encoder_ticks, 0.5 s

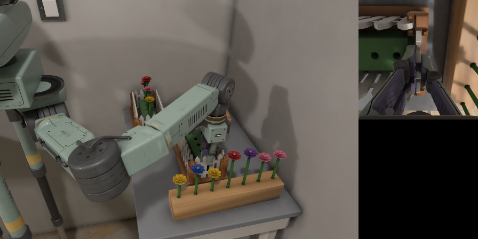R joints 69 101 -80 106 -77 97 -142, 684 -122 98, 0 0 -100, 1 -100 0, 5. Torso joints 604. Camera 432 -716 662, 21 81 -55, 97 -23 3
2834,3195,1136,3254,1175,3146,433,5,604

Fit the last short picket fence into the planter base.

2834,3197,1140,3252,1178,3149,433,45,604
